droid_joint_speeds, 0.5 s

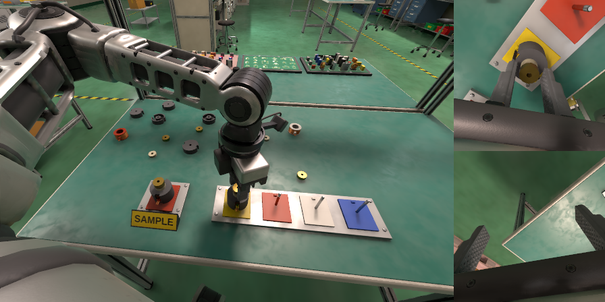R joints 41 108 -7 114 -60 115 -145, 250 -420 281, 0 1 -100, 20 98 1, 110. L joints 100 37 -101 125 94 -82 -138, 330 102 71, 0 0 -100, -71 -70 0, 32. Torso joints 325. Base. Head 24 45. Camera 115 33 401, 65 29 -70, 41 -91 0

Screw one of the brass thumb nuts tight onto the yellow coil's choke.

[-0.01, 0.00, 0.02, -0.01, 0.00, 0.00, 0.00, 0.00, 0.05, -0.01, -0.04, -0.01, 0.03, 0.03, 2.04, 0.71, -0.002, 0.000, 0.000, 0.000, 0.00, 0.00]
